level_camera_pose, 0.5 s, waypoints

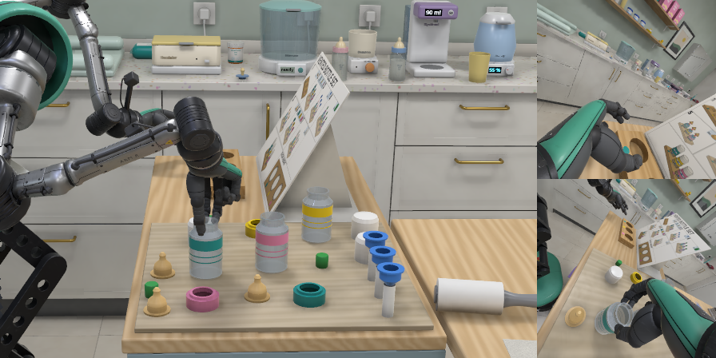R -91 538 1382, 1 100 0, 23 0 97, 35, tips 15 21 124, 24 71 125, 6 71 125, -10 40 64, -21 39 58. L -167 552 1987, 93 36 9, 10 1 -100, 66, tips 15 -6 124, 24 -87 126, 6 -87 125, -10 -40 66, -22 -39 60. Base. Camera 642, 1 32 95, 100 -2 0
R477635596501600500523500597035t500500500i500500500m500500500r500500500l500500500 L458638747593536509510501400066t500500500i500500500m500500500r500500500l500500500 B500500500

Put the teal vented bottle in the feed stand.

R477630596501600500523500597021t501514497i499495499m500493498r500500495l500501496
